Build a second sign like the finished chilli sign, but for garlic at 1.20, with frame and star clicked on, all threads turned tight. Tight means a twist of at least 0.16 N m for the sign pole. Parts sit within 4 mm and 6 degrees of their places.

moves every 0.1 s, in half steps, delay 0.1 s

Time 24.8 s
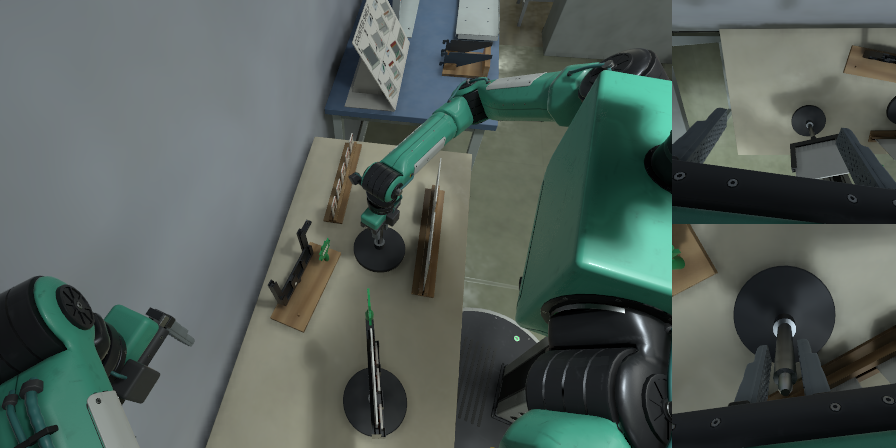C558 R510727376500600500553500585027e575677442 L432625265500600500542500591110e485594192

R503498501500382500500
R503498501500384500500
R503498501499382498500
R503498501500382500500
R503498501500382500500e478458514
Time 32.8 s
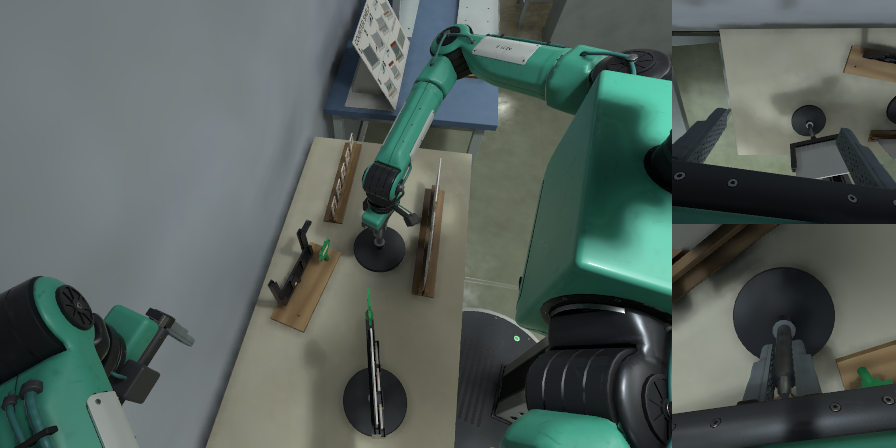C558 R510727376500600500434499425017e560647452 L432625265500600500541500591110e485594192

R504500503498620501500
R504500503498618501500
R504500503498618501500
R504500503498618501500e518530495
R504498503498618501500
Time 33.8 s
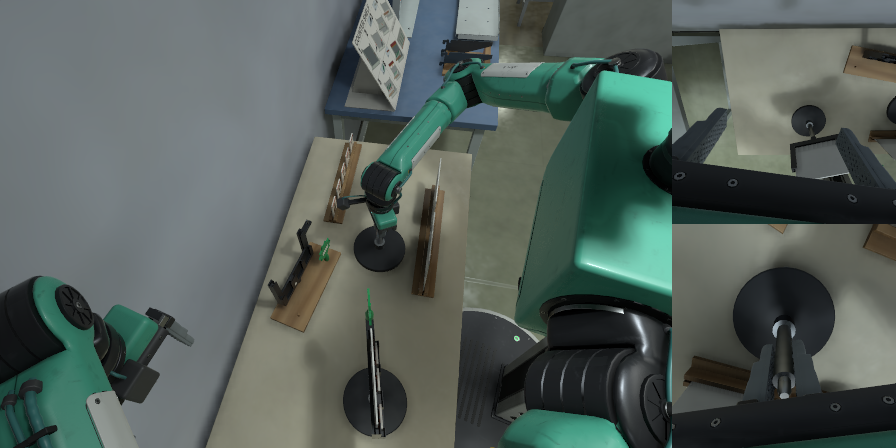C558 R509727377500600500484500599017e570667448 L432625265500600500542500591110e485595192

R506500499499618503500
R506500499498616501500
R505500497498616501500
R505498497501618502500
R505498497501618502500
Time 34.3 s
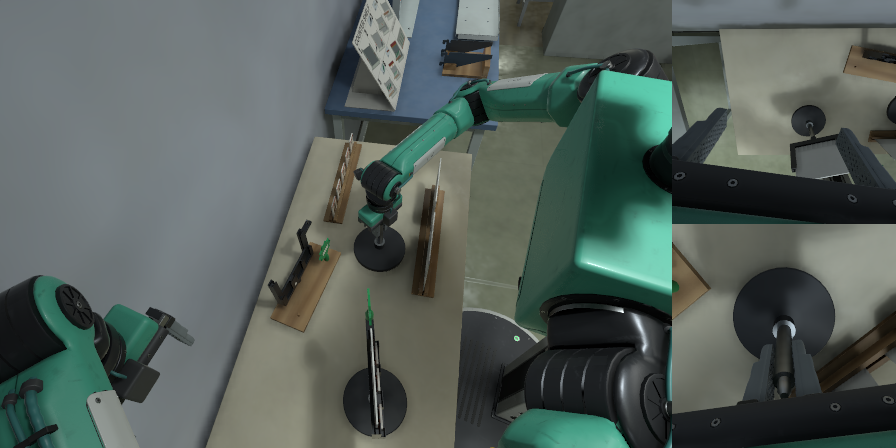C558 R509727377500600499582500557017e577678442 L432625266500600500542500591110e485595192

R505498497498618501500
R503498496498610501500e518538468
R503498496501568502500
R503498496499524503500
hold
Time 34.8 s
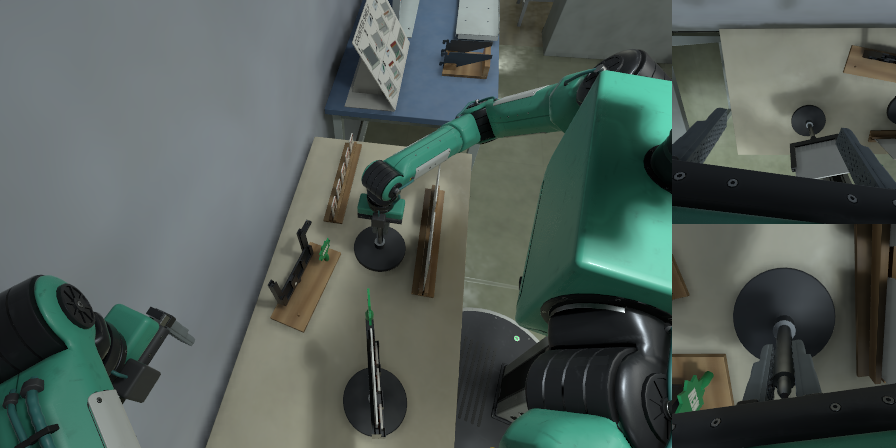C558 R510727377500600500597500474017e582688435 L433625266500600500542500591110e485595192

hold
R503498496500498500510
hold
hold
R500498500499498503500
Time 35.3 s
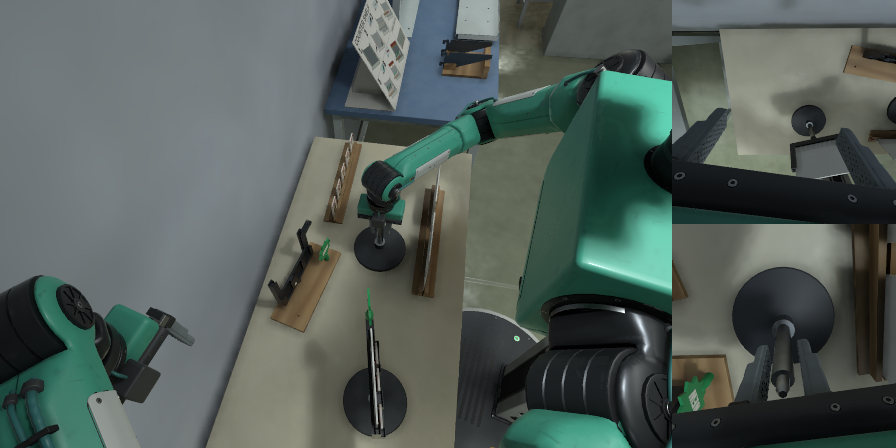C558 R510727377500600500596500474027e582688434 L433625265500600500541500591110e485595192

R500500500499490503500
R503500501500450500500
R503498501500408500500
R501498502500390500500
R503498501500384500500
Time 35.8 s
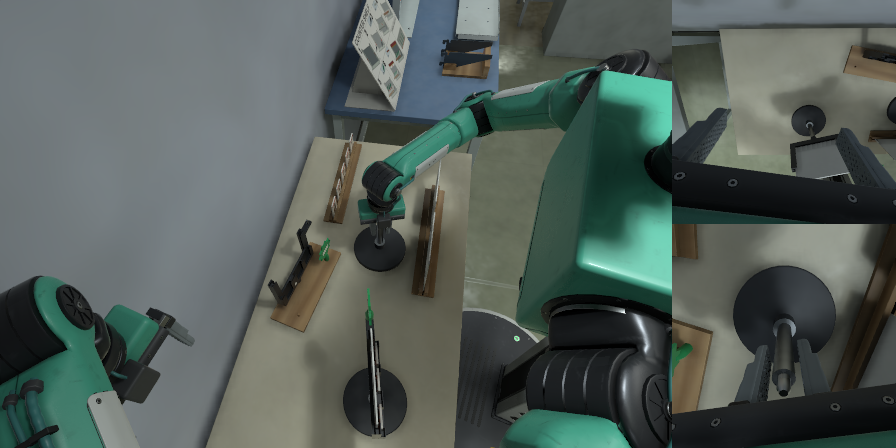C558 R510727377500600499598501521027e580684438 L433625265500600500541500591110e485595192

R503498501500384500500
R503498501500384500500
R503498501500386500500
R503498501500386500500
R503498501500384500500
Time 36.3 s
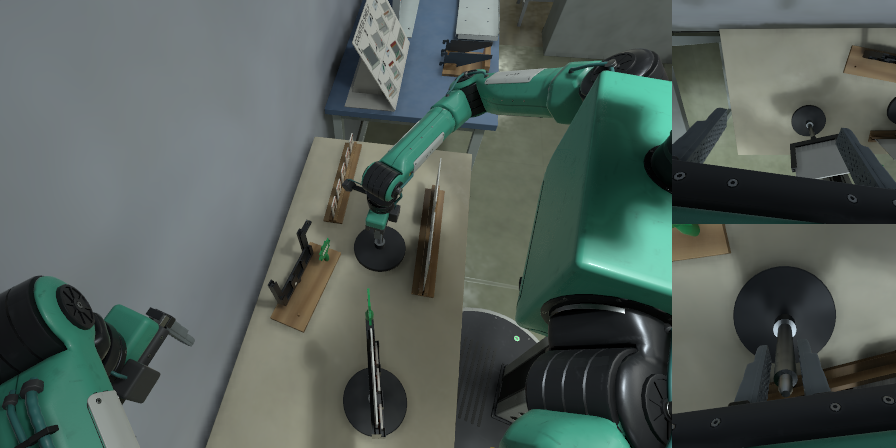C558 R510727377500600500515500599027e573671446 L433625265500600500542500591110e485595192

R503498501500384500500
R503498501498384501500
R503498501500384500500
R503498501500386500500e477458512
R503498501500386500500
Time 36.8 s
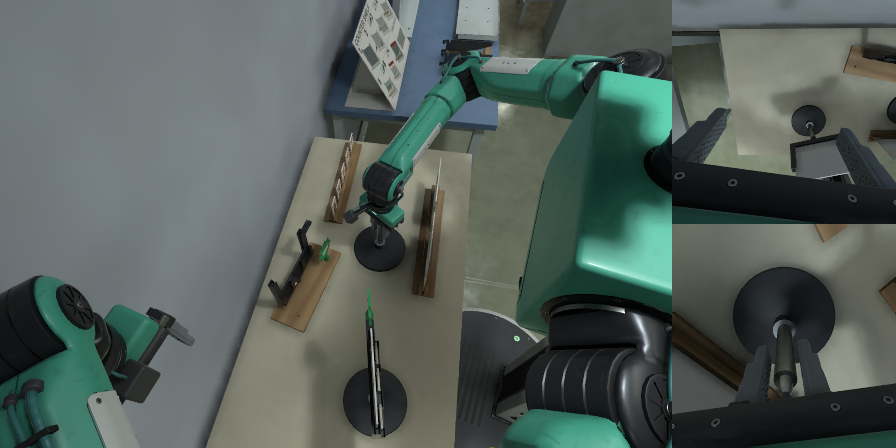C558 R510727377500600500425500566027e569663449 L433625266500600500541500591110e485595192

R503498501500384500500
R503498501500384500500
R503498501500384500500
R503498501500384500500
R503498501500384500500
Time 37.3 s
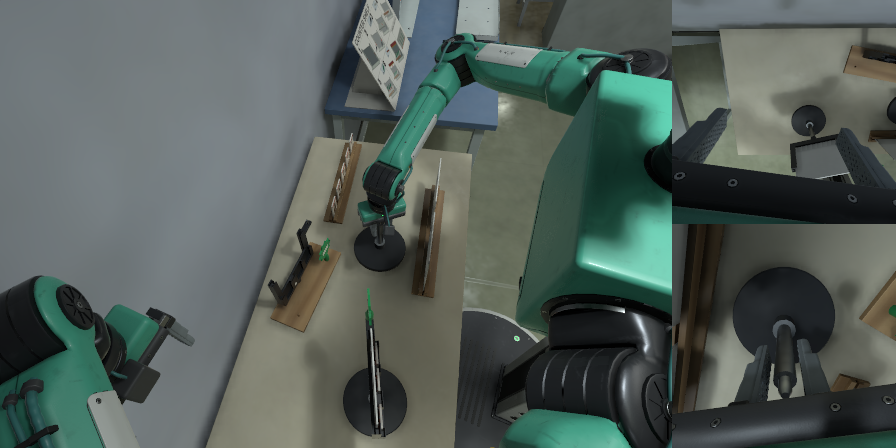C558 R510727377499600500407499463027e563653452 L433625265500600500542500591110e485594192

R503500501500384500500
R503500501500386500500
R503498501500386500500
R503498501500384500500e476462497
R503498501500392500500
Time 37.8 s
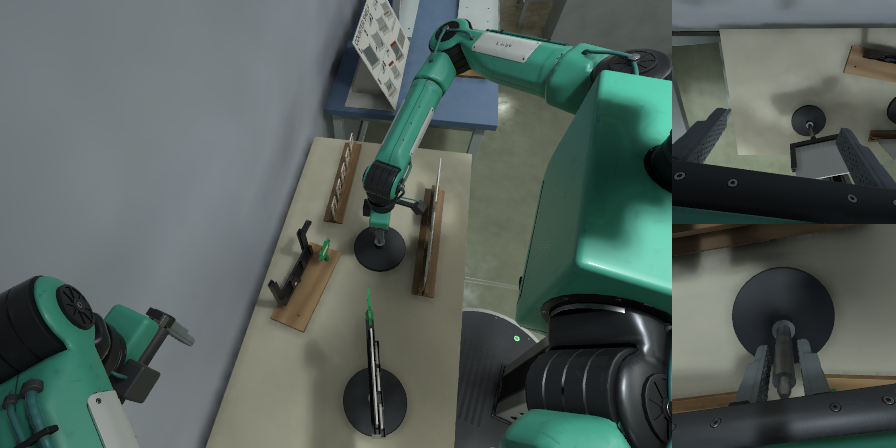C558 R510727377499600499491499400027e559644452 L433625265500600500541500591110e485594192

R503498501500434500500
R503498501500478500500
hold
hold
R503500501500500500473
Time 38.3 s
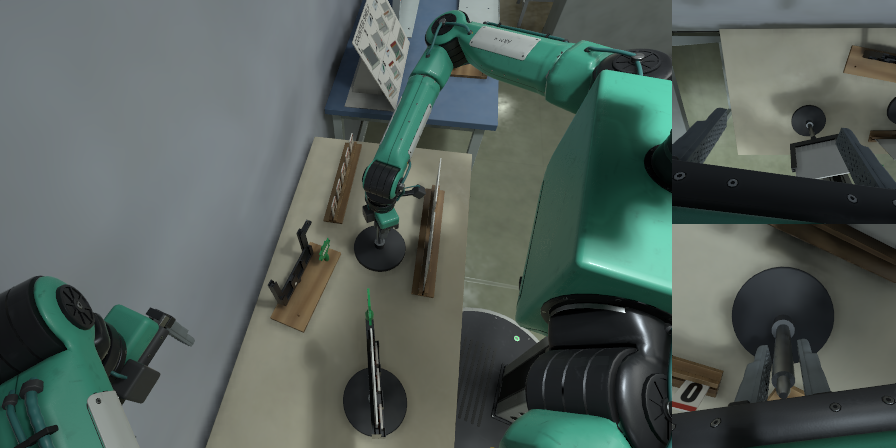C558 R510727377500600499531499405027e556639452 L433625265500600500542500591110e485594192

hold
hold
hold
R504498498500508500500
R502498499500548500500
R502498499500590500500
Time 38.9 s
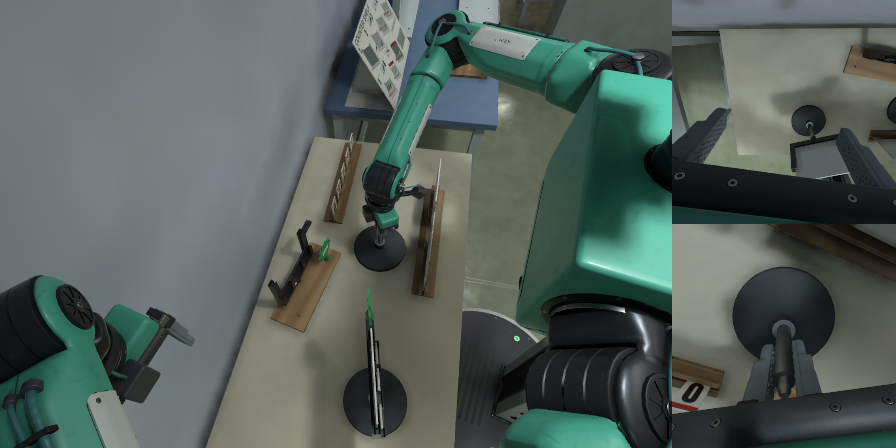C558 R510727377500600499529499404017e556639452 L432625266500600500541500591110e485594192

R502498499500608500500
R502498499500612500500
R503498501498612501500
R503498501498612501500
R503498501500612500500
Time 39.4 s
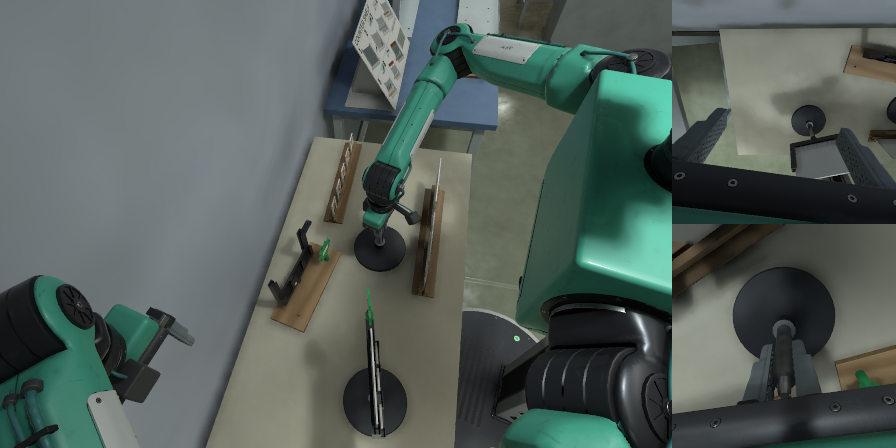C558 R510727377500600500438499422017e561648452 L432625265500600500541500591110e485594192

R503498501498612501500e516528496
R503498501498612501500
R503498501498612501500
R503498501498614501500
R503498501498612501500
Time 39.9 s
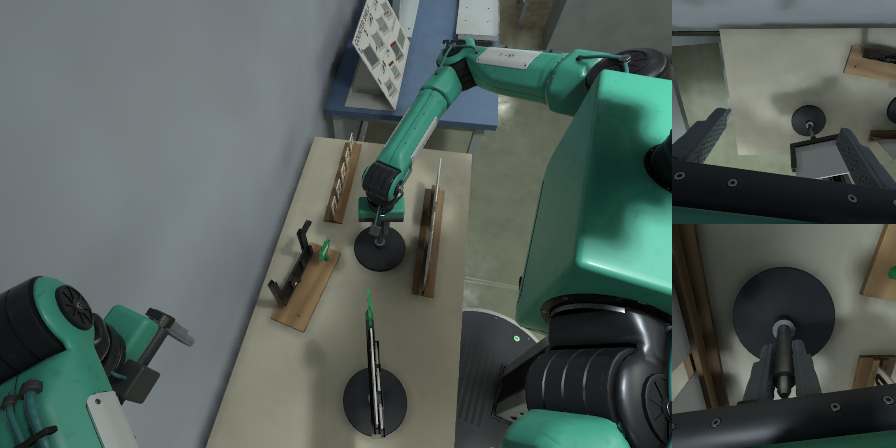C558 R510727377500600500401500516017e565656451 L432625265500600500541500591110e485594191

R504498500498612501500
R504498500498612501500
R504498500499612503500
R504498500499612503500
R504498500499612503500e517530489
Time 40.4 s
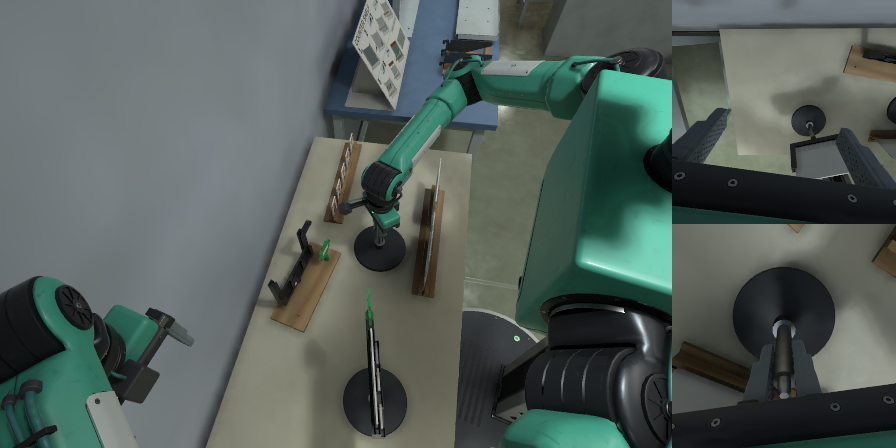C558 R509728377500600500467500595017e571666448 L432626265500600500541500591110e485594191

R504498500499612503500
R504498500499612503500
R504498500501610502500
R504498500500610500500
R504498498499610503500
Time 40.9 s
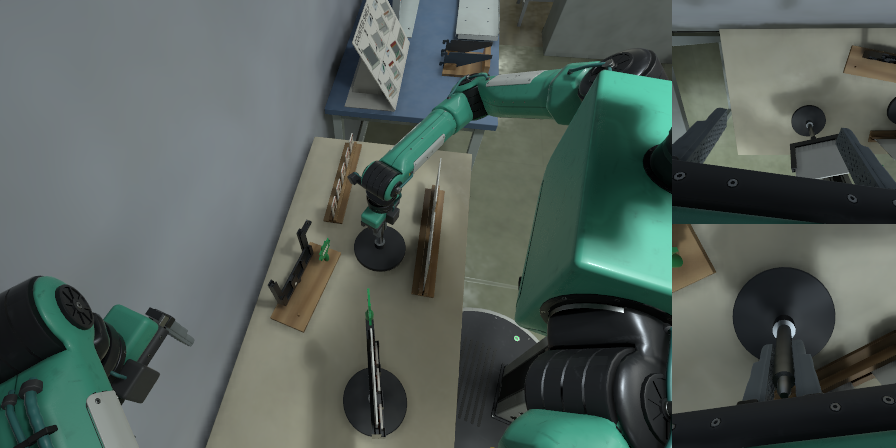C558 R510728377500600499567500574017e576676444 L432625266500600500541500591110e485594192

R504498498501604502500
R504498498498596501500
R504498498498582501500
R502498499498566501500
R502498499498538501500
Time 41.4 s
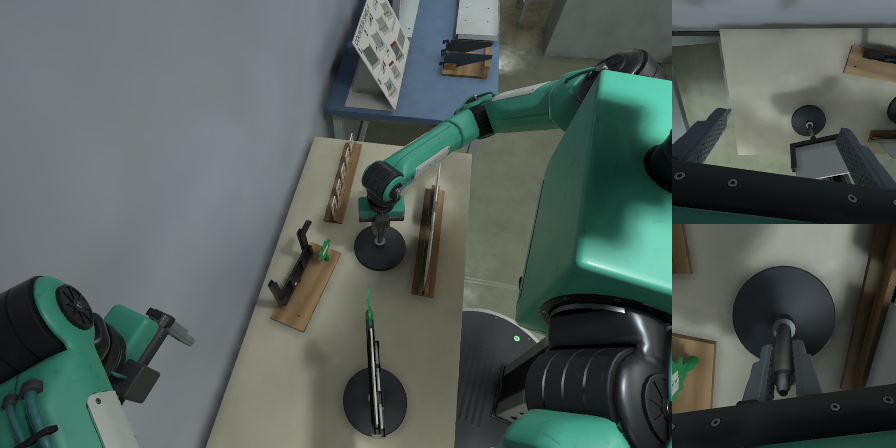C558 R510728377500600500600500491018e581686436 L432625265500600500541500591110e485594192

hold
R503498501501504502500
hold
hold
R503498501500502500517
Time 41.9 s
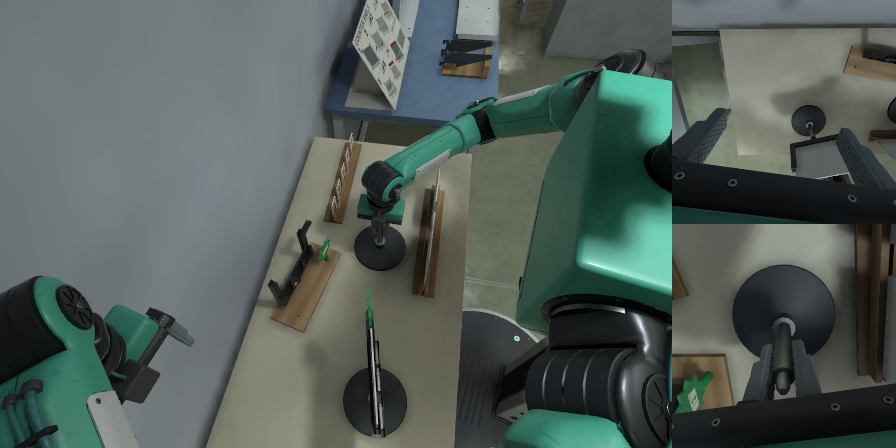C558 R510728377500600499597500475017e582688435 L432626265500600500541500591110e485594192

hold
hold
R503500501
R503496501
R503478501
R503456501
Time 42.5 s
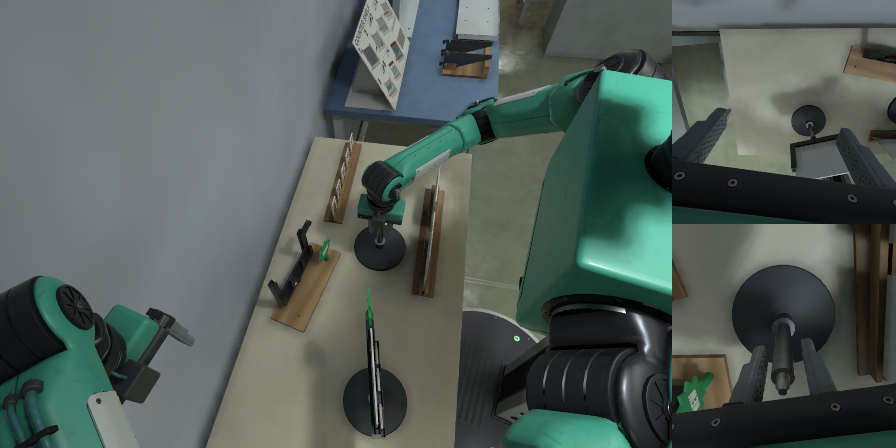C558 R510727377500600499597500474034e582688435 L433625265500600500541500591110e485594192

R503436501
R503426501e470468520
R502434499500496500500e464454530
R498452496500490500503e463452528
R482468482500474500500e447448520
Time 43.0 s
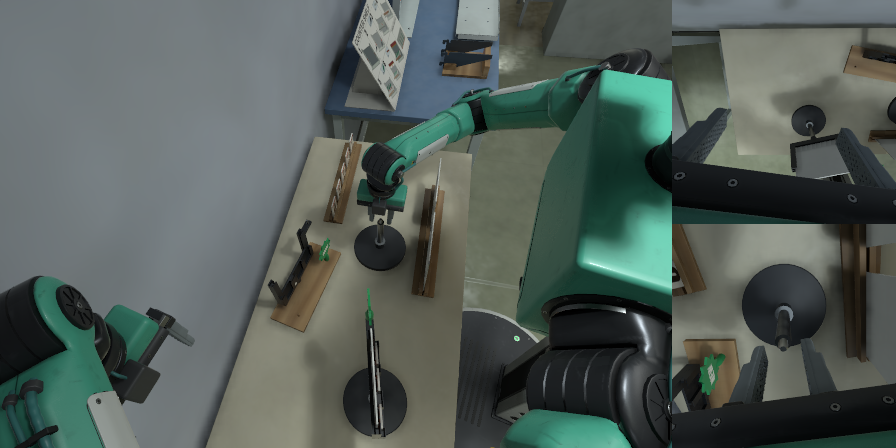C558 R510712377500600500597500475034e576681439 L433625265500600500541500591110e485594192

R462480466500454500500e429446505
R448490452500430500500e414438495
R445498445500410500500e417448482
R448500452500402500500e429462476
R455502460500400500500
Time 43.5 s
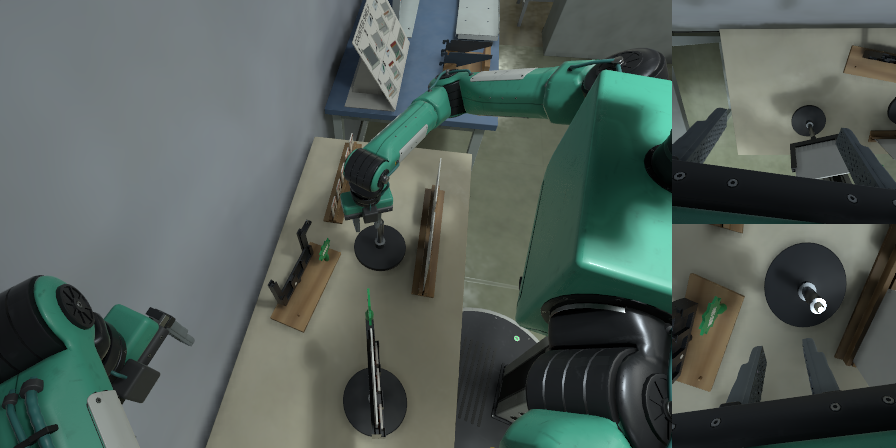C558 R499707367500600500596500528037e557667439 L432625265500600500541500591110e485594192

R459502469498400501500
R459502474498400501500
R459502478500400500500
R458502479500400500500
R453502484500400500500
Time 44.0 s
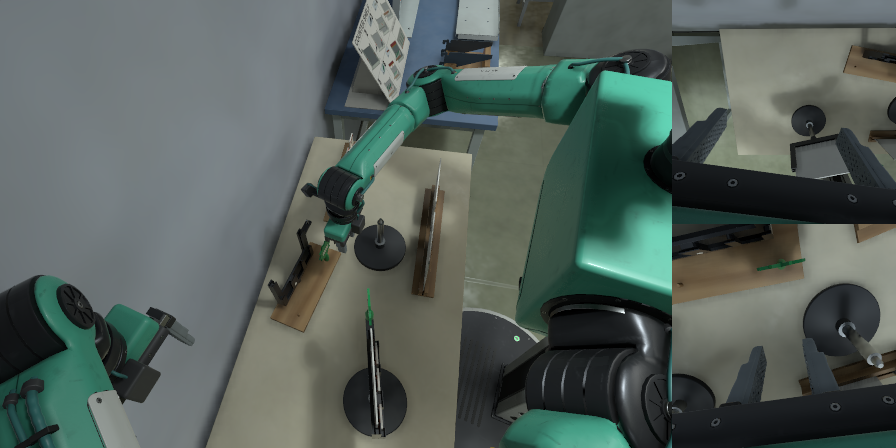C558 R486708358500600500533500595037e543658433 L433625266500600500542500591110e485595192

R451500487498398501500
R445500490498398501500
R440504493501400502500
R427506497501404502500
R415508501498410501500
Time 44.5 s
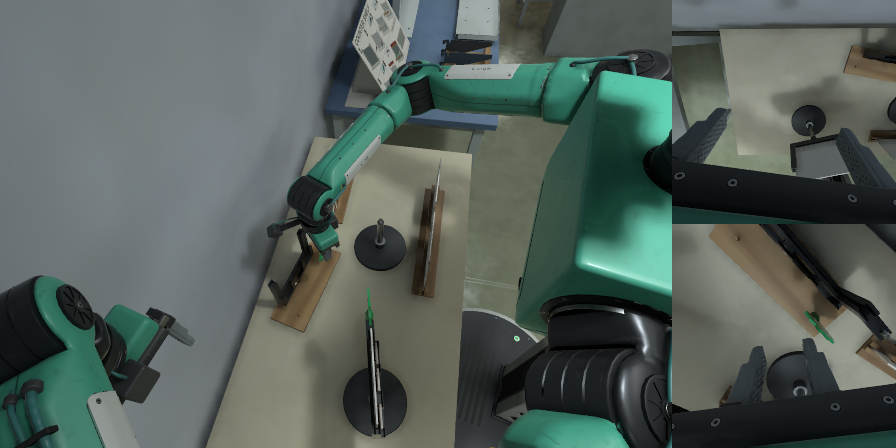C558 R471709354500600500441500581037e532649425 L433625265500600500541500591110e485595192

R420514503498434501500
R438520503500462500500
R464520500501484502500
R487516500
R498510501
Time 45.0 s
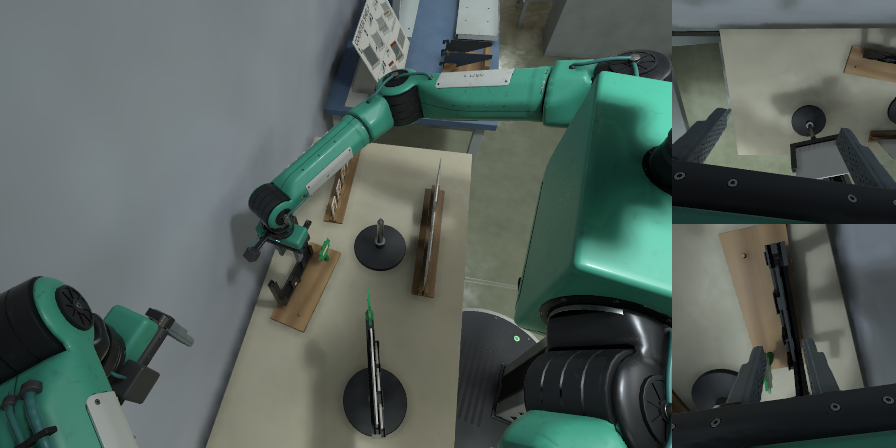C558 R452714354500600500409500541037e524646414 L432626265500600500541500591110e485594192

hold
hold
hold
R503518501500500500493
R503540501
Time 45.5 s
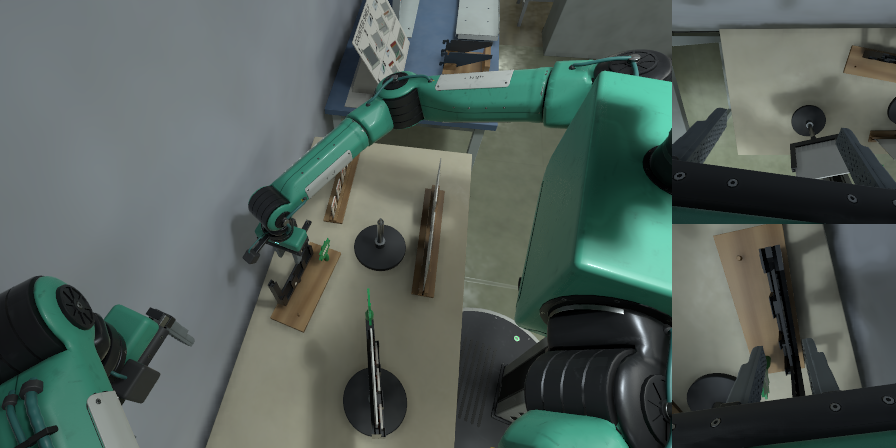C558 R451716354500600500409500541034e524647413 L432625265500600500542500591110e485594192

R503556501
R503564501500500500500
R504564500
R503554501
R503538501
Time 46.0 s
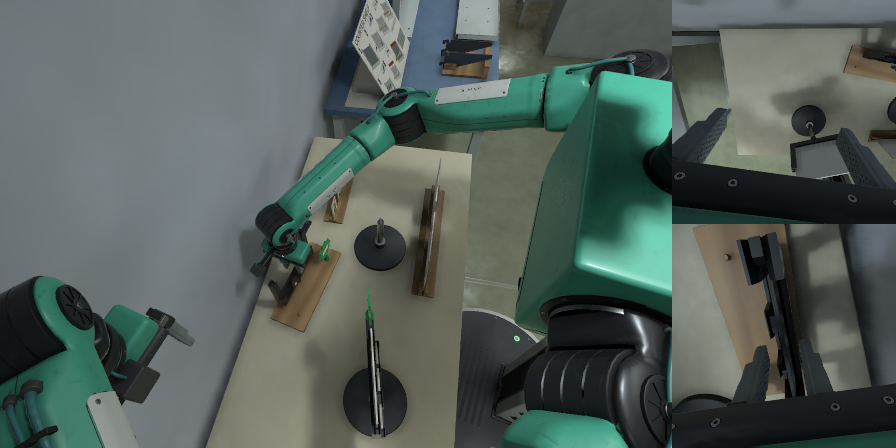C558 R452733354501600500409500541030e525654409 L432625265500600500541500591110e485595192

R504524503500500500496
R503512501
R503504501
R503500501
R503498501498500501474
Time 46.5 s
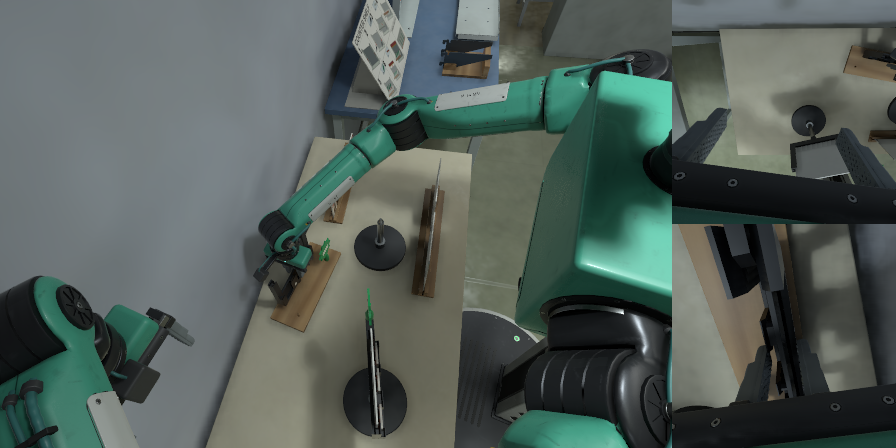C558 R452738354501600500409501541026e525657407 L433625265500600500541500591110e485594192

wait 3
R503498501
hold
hold
R503482501
R503464501
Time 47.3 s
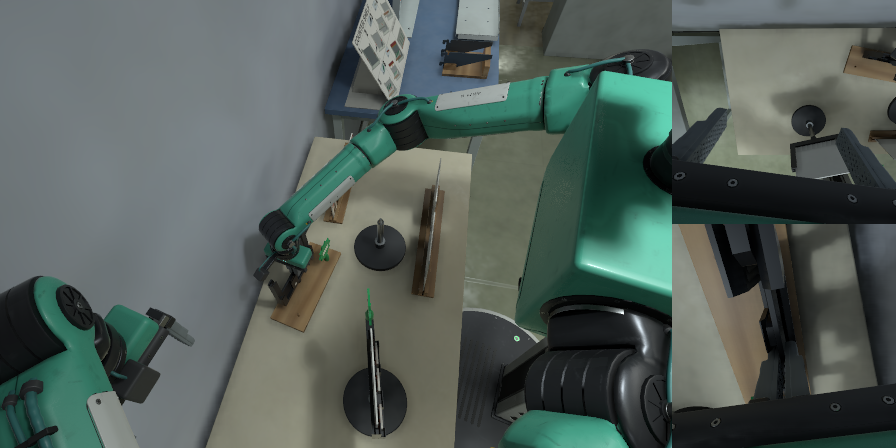C558 R452738354500600500409501541004e525657407 L433625265500600500541500591110e485594192

R503450501
R507442501
R516426501500498500500
R531414500500496500500
R556416500500494500500
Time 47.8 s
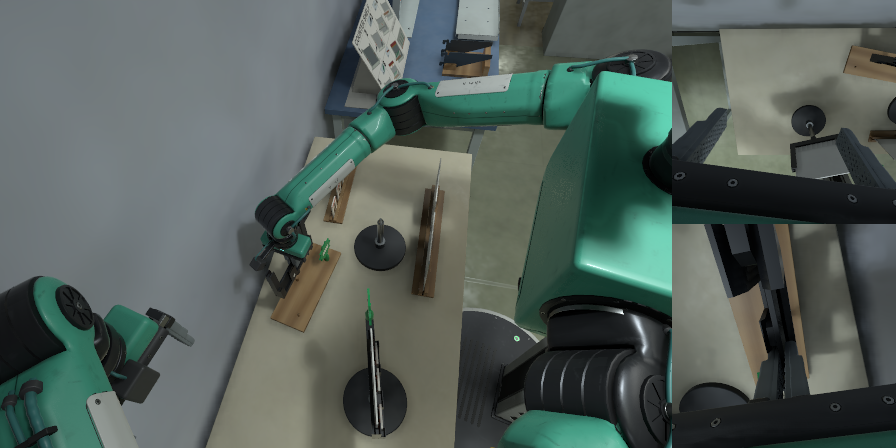C558 R454722354500600500408500540004e525651412 L432626265500600500541500591110e485594192

R579426500500492500500
R599442501500490500500
R615454504501488497500
R618460516501486497500e548498563
R616462528499486498500e554494566
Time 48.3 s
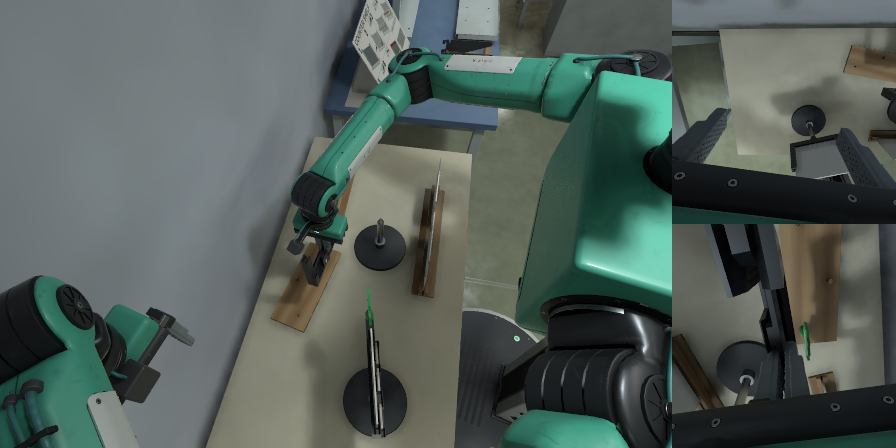C558 R478705354499600500405499531004e532643428 L433625265500600500542500591110e485595192

R611464544499488498500
R604462557499492498500
R595468561499494498500
R583476561501494497500
R565486552
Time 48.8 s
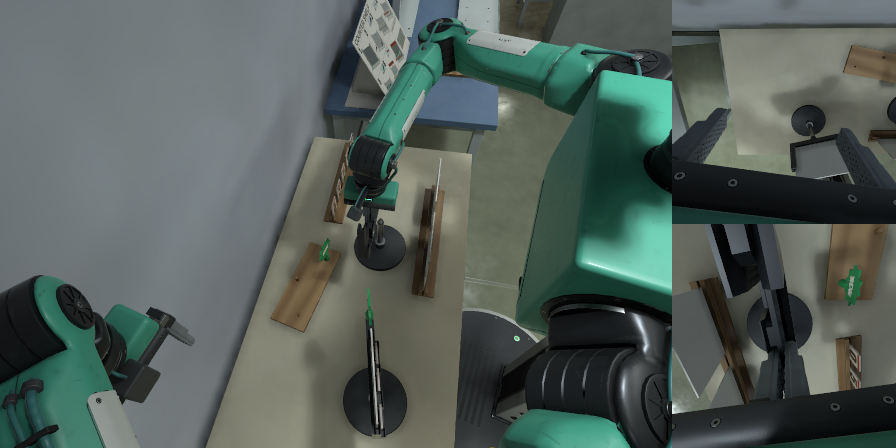C558 R505696368499600499403500523004e550640448 L433625266500600500542500591110e485594192

R551498541
R533508526500500500500
R517512511
R506508504
R503502501
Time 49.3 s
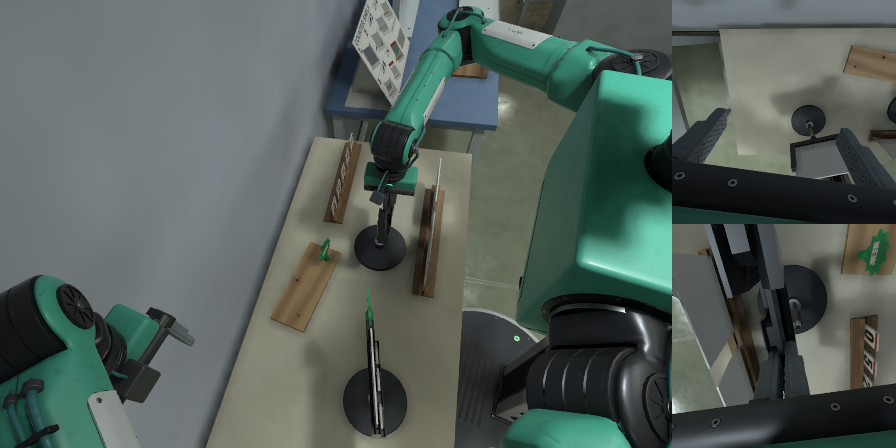C558 R514697376500600500402500522004e562639456 L433625266500600500541500591110e485595192

hold
hold
R496504506500498500500
R490512512500496500500
R487516514501496502500
R487514514
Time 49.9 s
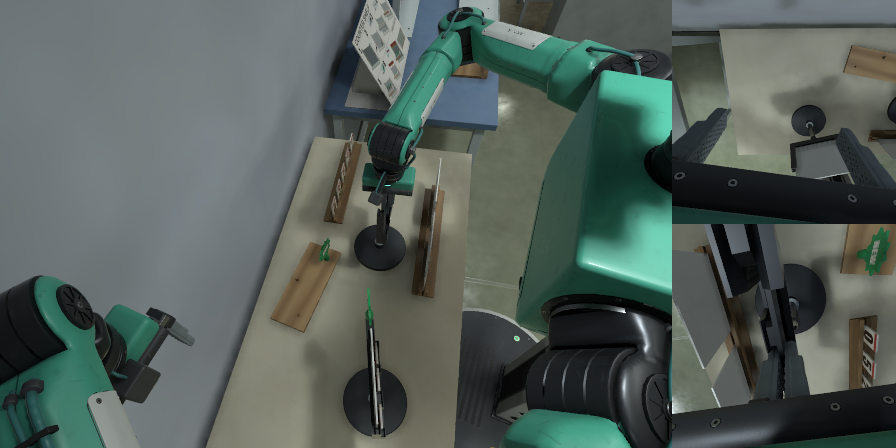C558 R513698377500600500402500520004e563639456 L433625265500600500542500591110e485594192

R491512509500498500500
R497510504
R503508501
R503510501
R503512501
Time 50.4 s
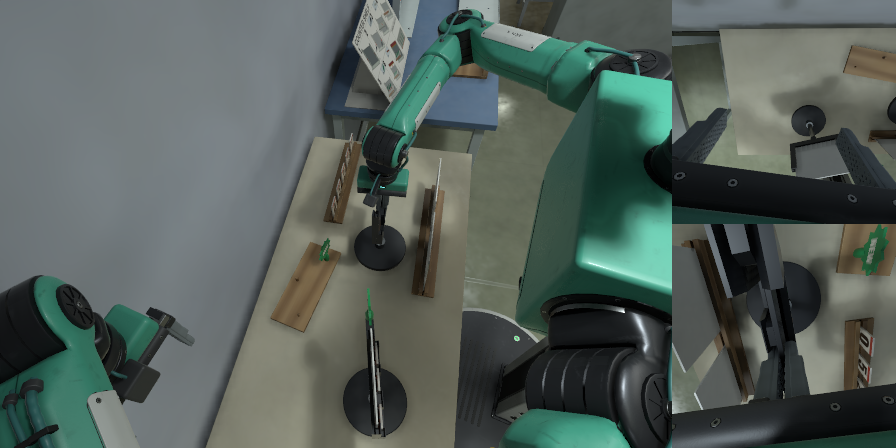C558 R510702379500600500402500519004e563641456 L432625266500600500542500591110e485594192

R503514501
R503514501
R503512501
R503506501
hold
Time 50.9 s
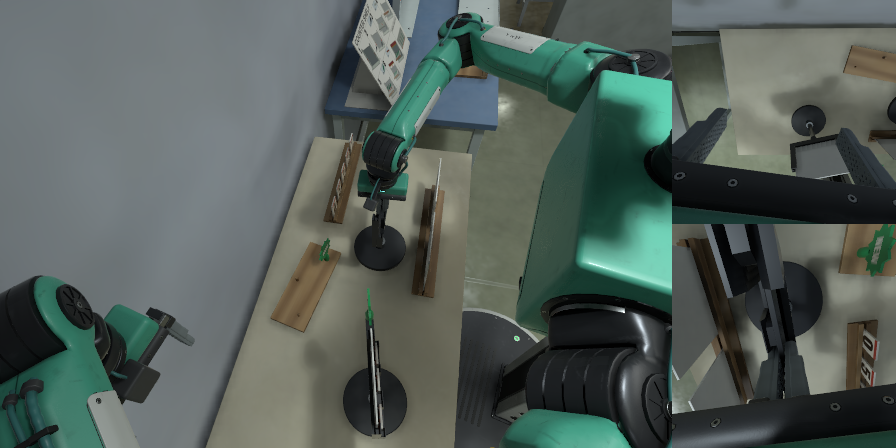C558 R510706379500600500402500519004e563642456 L433625265500600500541500591110e485594192

hold
R503510501
R503514501
R503518501
R503522501
R503522501
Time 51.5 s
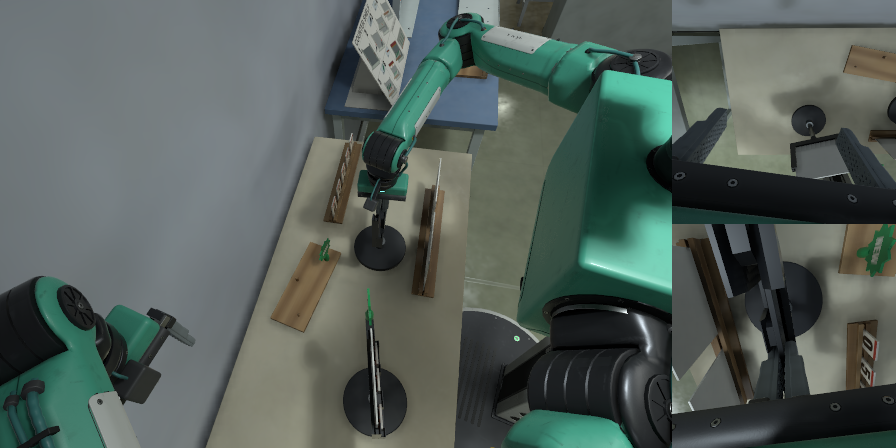C558 R510706379500600500402500519004e563643455 L433625265500600500542500591110e485594192

R504524503
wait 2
R503516501
R503508501
R503500501
R503492501
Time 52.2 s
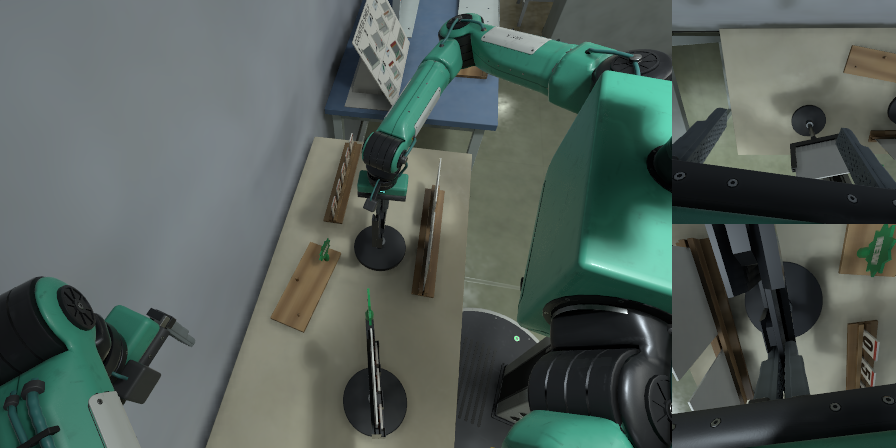C558 R510706379500600500402500519004e563643455 L433626265500600500541500591110e484595192

hold
R503490501
hold
hold
R503492501499500503517
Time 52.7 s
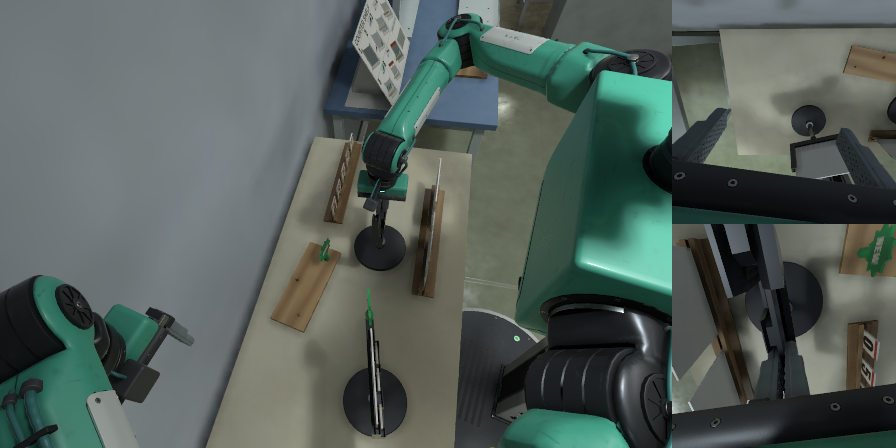C558 R510706379500600500402500519004e563643456 L432625266500600500541500591110e485595192

hold
R504496500500500500500
R503500501
R501498502
R503480501
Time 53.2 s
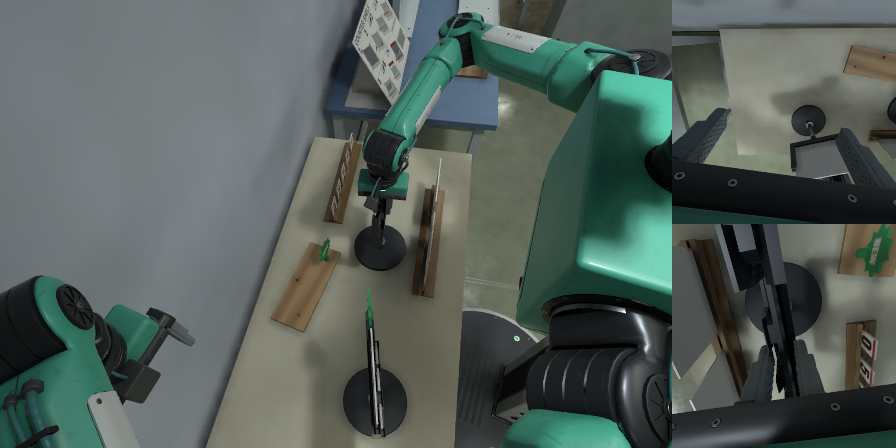C558 R510705379499600500402499519021e564642456 L433625265500600500541500591110e485594192

R504458500500500500511
R504434500
R504416503e492454506
R499400507e494442510
R497394515
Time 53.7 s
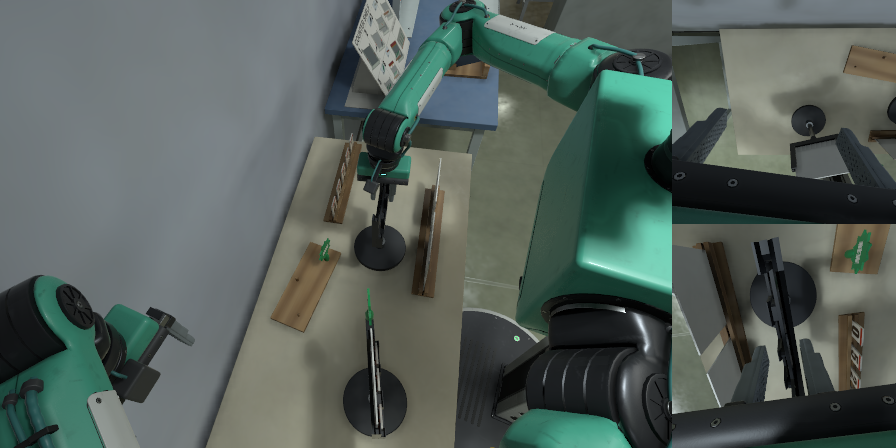C558 R510689379499600500402499519032e563635457 L433625266500600500542500591110e485594192

R491408527
R485432541
R479462556
R472490568500502500500
R464520584
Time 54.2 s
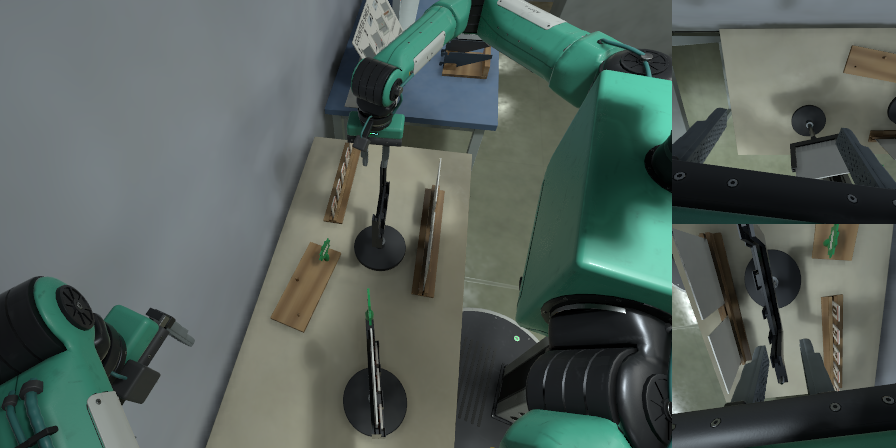C558 R505670390499600499402500519032e566624460 L433625265500600500542500591110e485594192

R461544594
R463558598500502500500
R465564599
R473566600
R480566600
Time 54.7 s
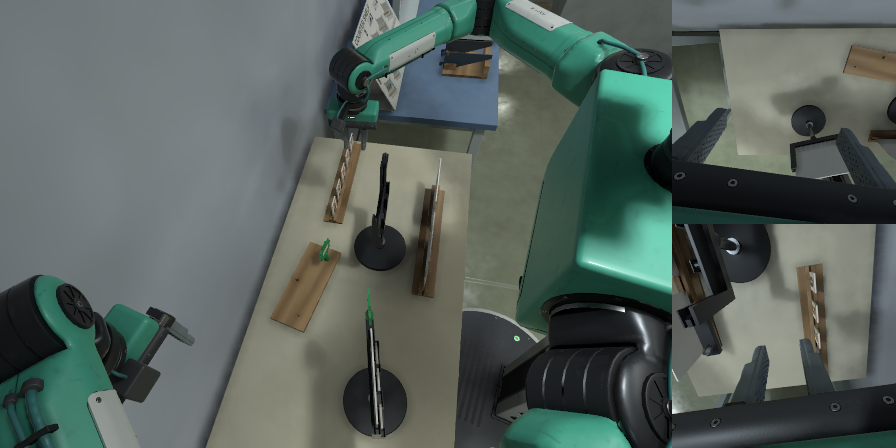C558 R495684416500600499402500520032e575628464 L433625266500600500541500591110e485594192

R485566602502502499500
R490566602
R494566602
R501566603e514514502
R507566605501502502500e512514501
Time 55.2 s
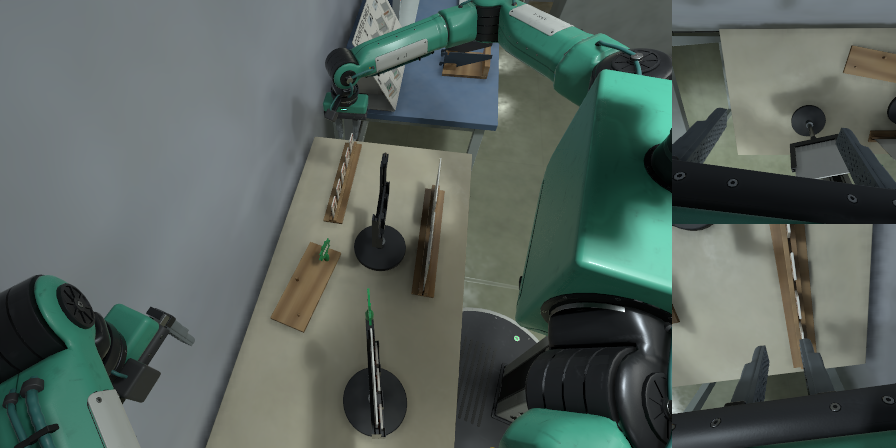C558 R491702444501600499402501521032e581634465 L433625266500600500542500591110e485594191

R509566601e508520498
R508564595e500522496
R507562584
R506556564
R505546545
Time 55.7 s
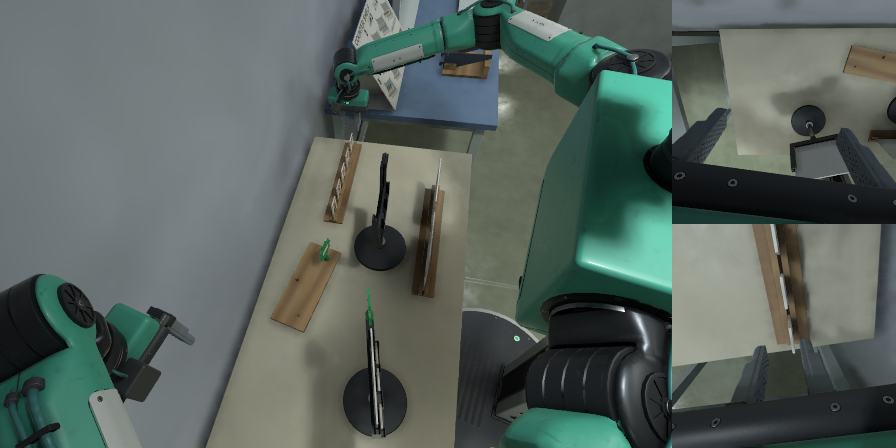C558 R493721471500600499403501522032e583639464 L433625266500600500541500591110e485595192

R502532526
R502522512
hold
R502502499
hold
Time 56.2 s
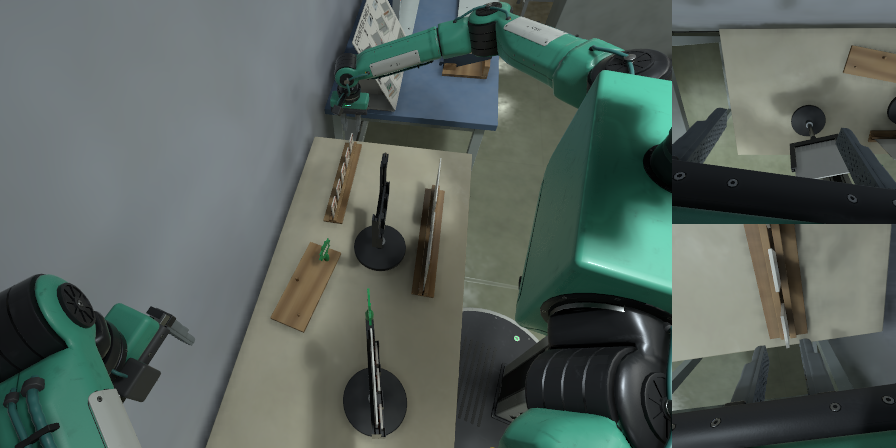C558 R493727475500600500402500522032e581642463 L433625266500600500542500591110e485595192

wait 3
R501498497
hold
R501498497
hold
hold
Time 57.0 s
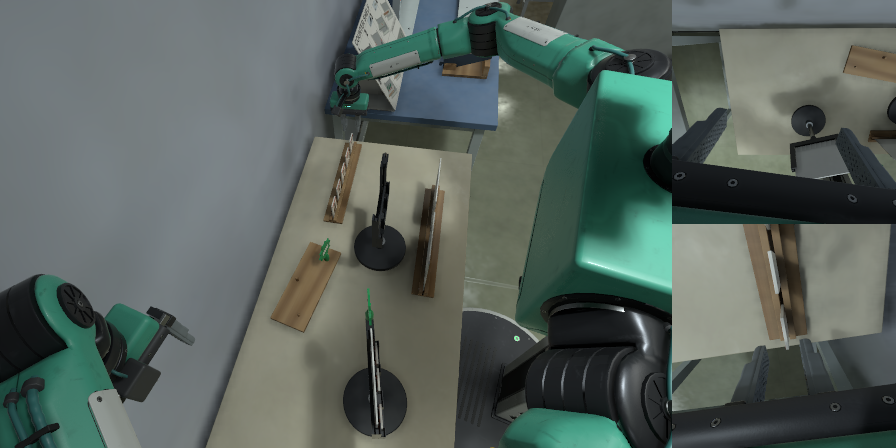C558 R493727475500600500402500522032e581642463 L433625266500600500541500591110e485595192

hold
R500514500500500500494
R499530498500502500500
R499542498
R500542500
R502532499
